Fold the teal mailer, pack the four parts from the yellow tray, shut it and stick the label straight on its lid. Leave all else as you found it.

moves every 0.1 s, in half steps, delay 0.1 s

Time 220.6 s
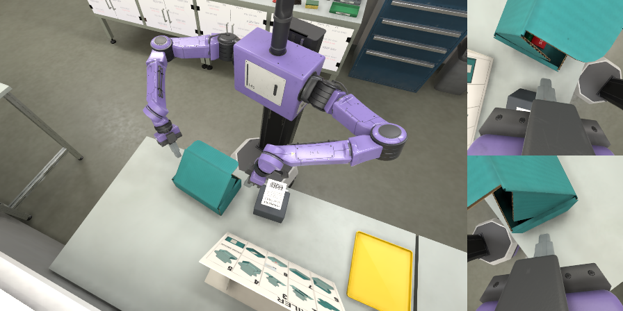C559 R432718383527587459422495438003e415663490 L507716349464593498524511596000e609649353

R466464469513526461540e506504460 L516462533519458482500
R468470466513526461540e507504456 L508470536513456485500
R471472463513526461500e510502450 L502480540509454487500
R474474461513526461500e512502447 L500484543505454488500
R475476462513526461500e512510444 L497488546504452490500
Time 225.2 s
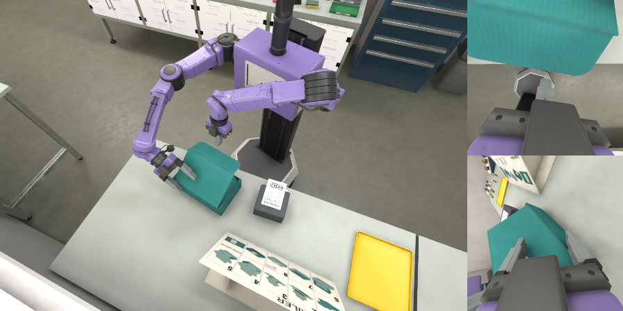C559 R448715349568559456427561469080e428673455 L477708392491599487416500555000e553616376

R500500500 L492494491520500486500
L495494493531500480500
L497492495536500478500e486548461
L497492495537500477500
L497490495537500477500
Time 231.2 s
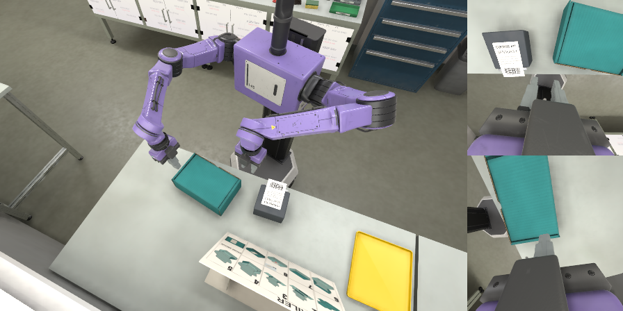C559 R440701361522597486446500416000e433652453 L510692355500600500416500554030e593622363

R506496502 L509498502 B463499544
R514490505 B452498556
B447497563
B446497564
B452497556
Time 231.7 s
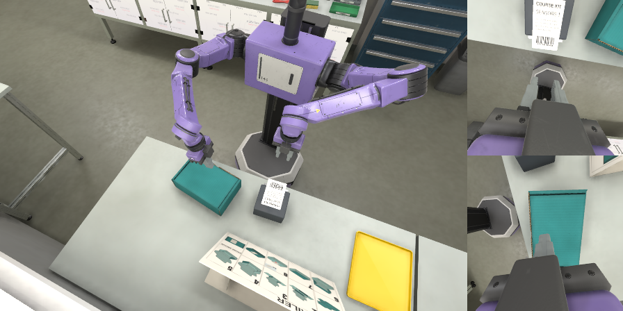C559 R480700363524597491465500407000e453652450 L550692371499600500407500535030e628622395

B462498544
B476499527
R493504496 L494502495
L493502493
R491506495
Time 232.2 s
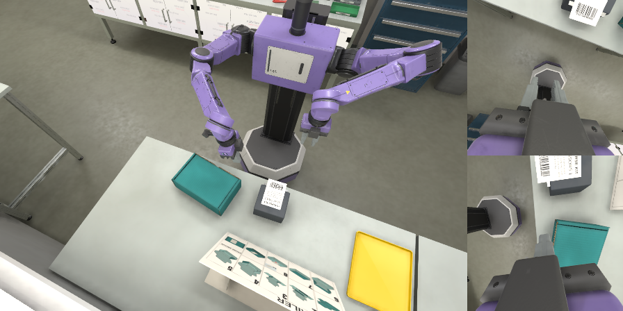C559 R496700366524597493473500404000e462652451 L565692381500600500404500527030e641622412

hold
hold
hold
hold
hold
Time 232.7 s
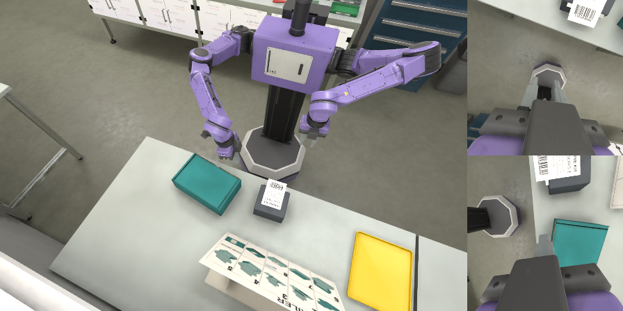C559 R496700366525597493473500404000e461652451 L564692381500600500404500527030e641622412

hold
hold
hold
hold
L496502502501500501500
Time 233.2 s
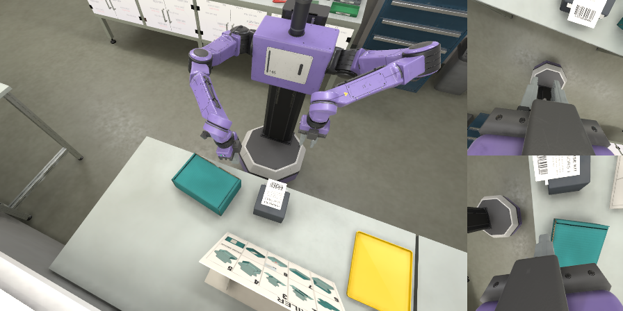C559 R496701366525597493473500404000e461652451 L564692381500600500404500527030e641622412

L488506505502500504500
L479510511505500510500
L467514516506498514500e494500498
L456520522510498519500e493500496
L442524526511496526500e488500495
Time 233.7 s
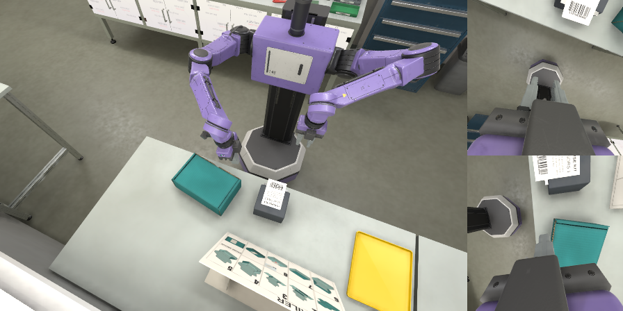C559 R496701366525597493473500404000e461652451 L561693382495600502404494526030e641623411

L431526530513496530500e488504492
L420524533513494536500e488506489
L413524535515492540500e487508488
L404522533516490546500e485508487
L398520530516486549500e484510485
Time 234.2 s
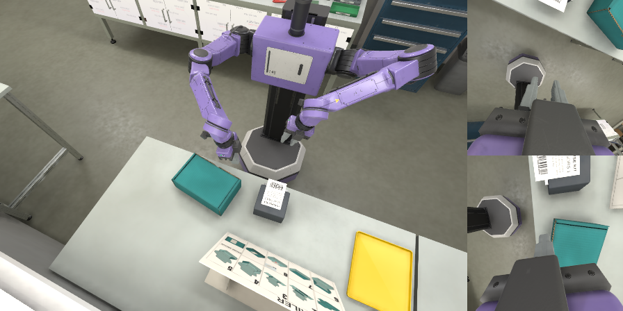C559 R496701366525597493473500404000e462652451 L544699389469594512408467520030e637624409

L394514526513482552500e482512484
L394510521512480553500e482514484
L396504512509476556500e479514484
L400500502508470558500e479514484
L407498490503466556500e478516483
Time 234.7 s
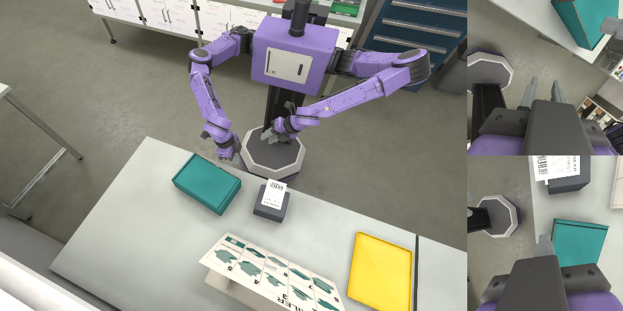C559 R496701366525597493473500404000e461652451 L522701393436576512424435504030e632626406

L419496477502460555500e476518482
L431496466499456552500
L448496454497450548500
L463500446494446543500e475520483
L482504439492444539500
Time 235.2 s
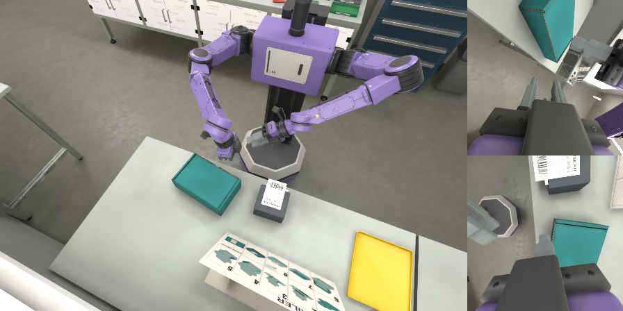C559 R496701366525597493473500404000e461652451 L509701386414549489452413485030e627629402

L500510433491442532500
L517514432490440526500e474522485
L534518434490438520500e472522486
L549524436490438518500e475522486
L560528441489438512500e474522487
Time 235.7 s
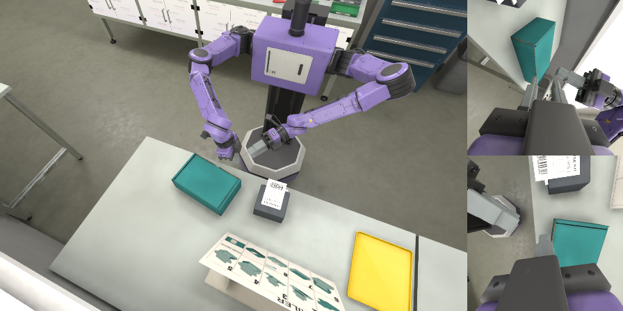C559 R496701366525597493473500404000e461652451 L510703375417533455475406477030e623633400

L569530449491440508500e474522487
L575532457492442503500e475520489
L579534466493446499500e477518490
L579532471493448496500e478516491
L578530478494454495500e478516494
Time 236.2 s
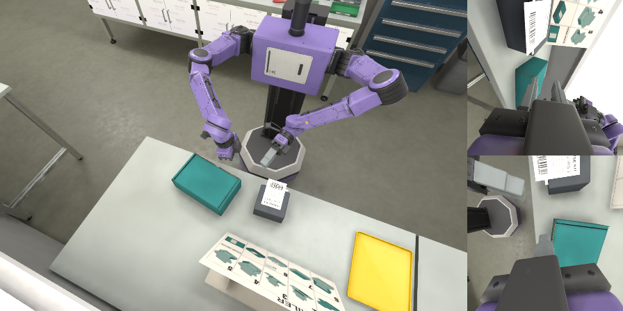C559 R496701366525597493473500404000e461652451 L524709365440526425488404476030e618637397

L571526486497458495500e481514494
L565522490497464495500e486512495
L555518495497470495500e484510497
L545516497498476496500e489510498
L533512499498482496500e491506498
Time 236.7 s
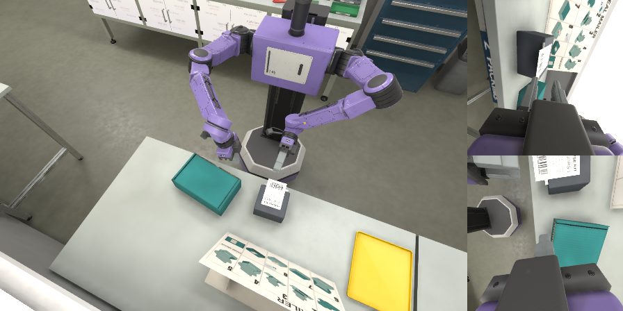C559 R496701366525597493473500404000e461652451 L538714363463526411491403476030e615640396

L520508499
hold
hold
L501500501
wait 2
L495508482
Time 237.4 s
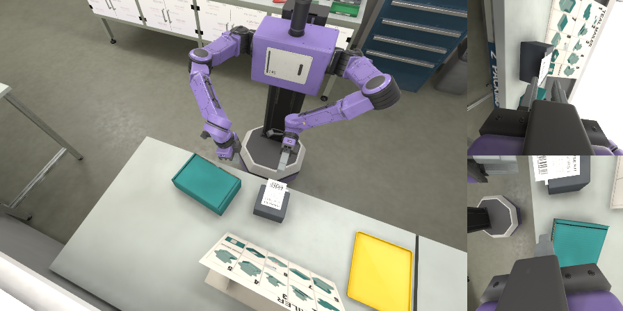C559 R496701366525597493473500404000e462652451 L541715363468526409491403476030e614640396

L489516464
L486520450
L483518447
L486514456
L488510465
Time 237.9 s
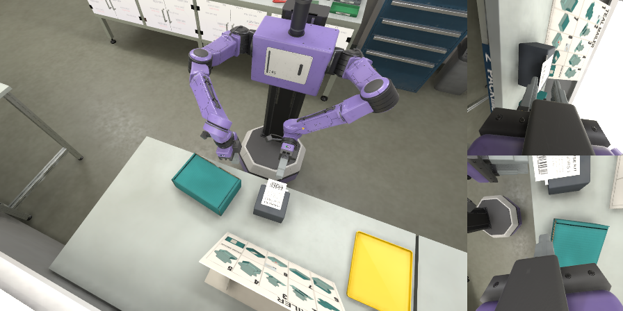C559 R496701366525597493473500404000e461652451 L539718356468526409491403476030e614643395

L491506476
L495504485
hold
L498500496
hold
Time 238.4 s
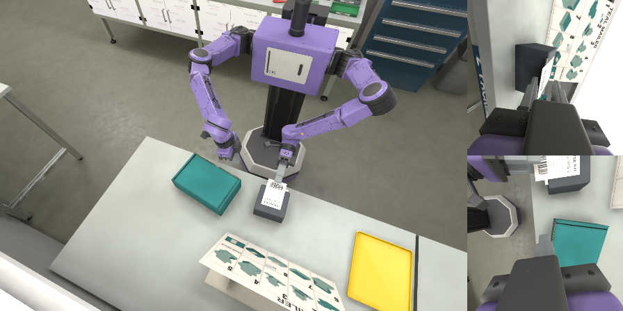C559 R496701366525597493473500404000e461652451 L537719351468526409491403476030e614646394

hold
hold
L500500500500500500494
hold
hold
L501500501500500500494
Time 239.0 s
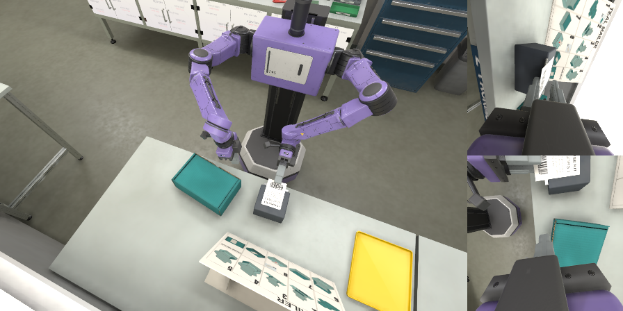C559 R496701366525597493473500404000e462652451 L537719351468526409491403476024e614646394

hold
L500500500500500500494
hold
L499500501500500500496
hold
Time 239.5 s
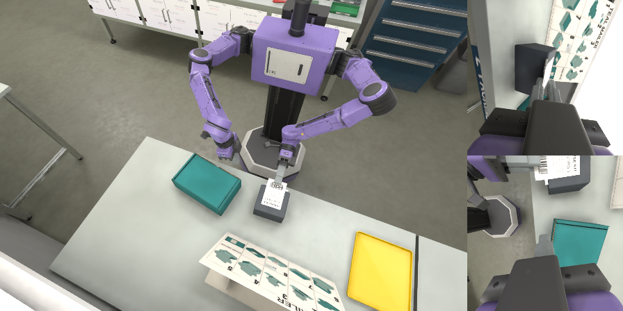C559 R496701366525597493473500404000e462652451 L537719351468526409491403476006e614646394

L500500503500500500497
L500498500
hold
L501496501
L502494504
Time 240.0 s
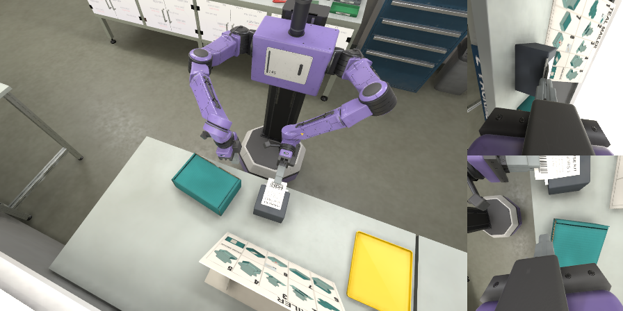C559 R496701366525597493473500404000e462652451 L537719351468526409491403476000e614646394

L502490507
L505484512
L510474522
L512464532
L515454543
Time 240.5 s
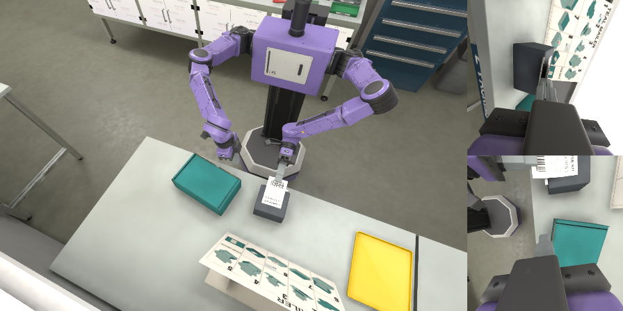C559 R496701366525597493473500404000e462652451 L538716353468526409491403475000e615642395

L517444550
L517440550
L515442543
L512454532
hold
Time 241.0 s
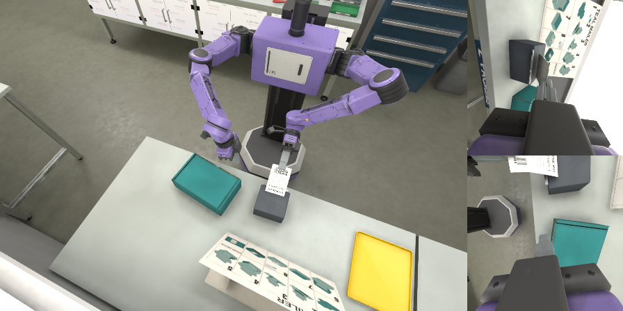C559 R496701366525597493473500404000e462652451 L541705362468526409491403475000e620634399

L502488507
hold
hold
B501500499
B509500490
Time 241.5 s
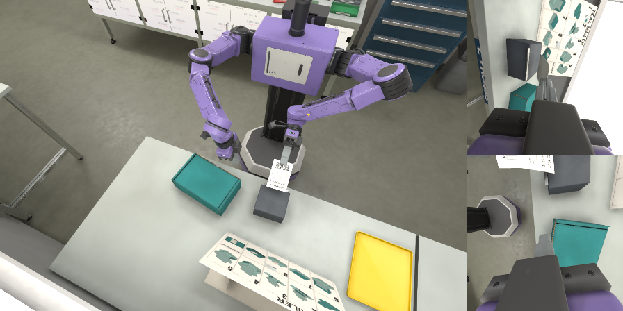C559 R496701366525597493473500404000e461652451 L542703364468526409491403476000e620633399

B523499475
R493504496 B538499462
R488508492 L488506492 B549499455
R493508493 B554498447
B553498445
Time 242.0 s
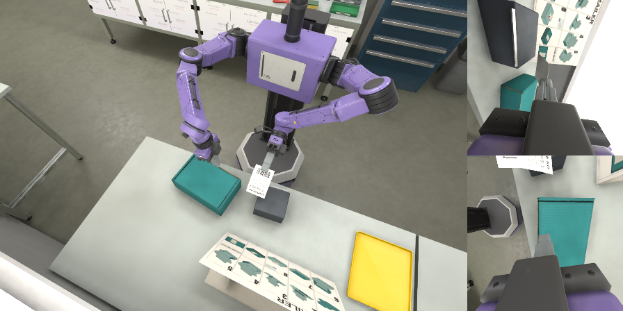C559 R469701361523597490459500409000e445652451 L514703352455526415488403477000e592633373

B546499452
B534500464
B519500479
R509494502
R511492502 L511496502
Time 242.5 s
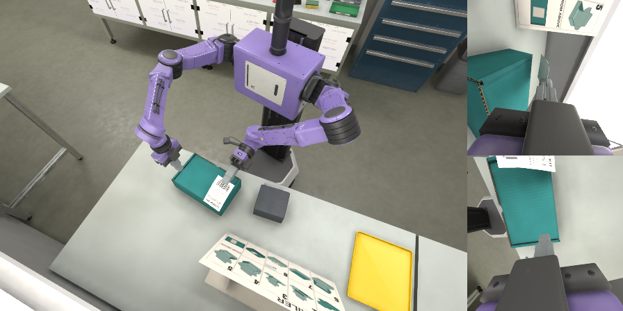C559 R440701359522597487447501415000e433652451 L484704344444526422484404479000e571633357

L509496502
hold
hold
hold
hold
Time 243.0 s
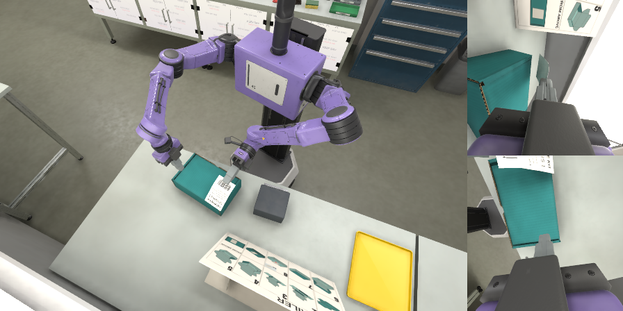C559 R442701359522597487447500415000e433652451 L485703344444526422484403479000e571633357

hold
hold
hold
L491498519500498500500
L481494542500496500500
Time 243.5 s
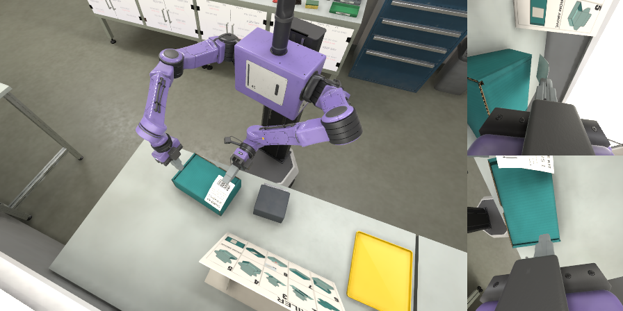C559 R442701360522597487447500415000e433652451 L485703345444526422485403479000e570633357

L462494567500494500500
L444496581500492500500
L435506576
L439514563
L449516546
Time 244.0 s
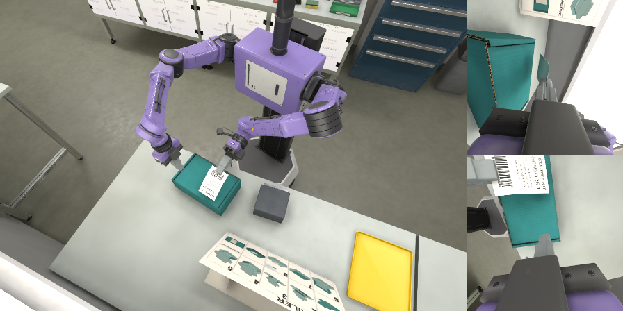C559 R442701360522597487447500415000e433652451 L476703358447526419485403478000e553633364

L461516532
L476520518
R504500498 L488526511
R514508491 L498530506
R531518480 L503534505
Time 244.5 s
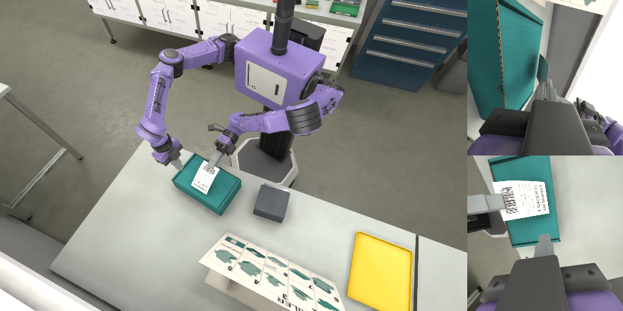C559 R442701360522597487447500415000e433652451 L470707363447526419486403478000e545636367

R552530466500502500500 L505534507
R570538455 L508536509
R579544447500504500500 L508536512
R580548446 L509536511
R567554455e544534456 L506526508
